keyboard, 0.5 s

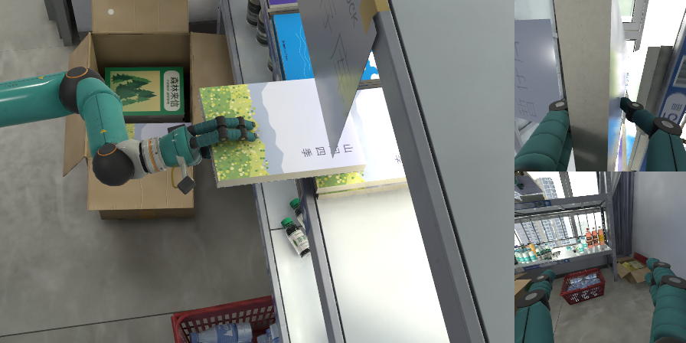R -632 1604 135, 100 7 -2, -3 8 -100, 126, tips 0 -75 146, 12 74 147, -12 74 147. L 72 1175 642, 96 -23 18, 23 97 4, 19, tips 0 35 145, 12 -3 145, -12 -1 145. Base. Camera 2372, 7 90 44, 100 -8 0

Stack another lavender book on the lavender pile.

L> d70 f26 w11 j1 x15
